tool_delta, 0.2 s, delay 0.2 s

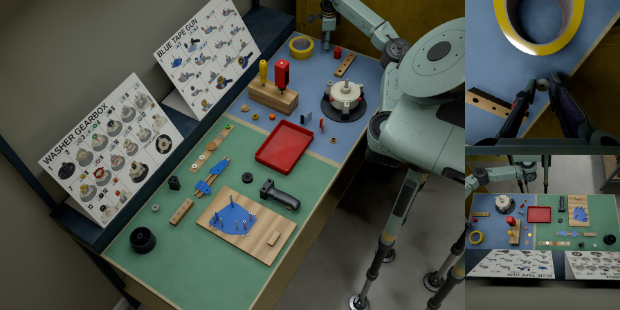R 274 1299 1524, 0 100 0, 5 0 100, 23. Base. Camera 1343, -8 80 59, 100 10 0

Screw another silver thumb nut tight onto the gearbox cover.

R482449442500500456490 B500500500
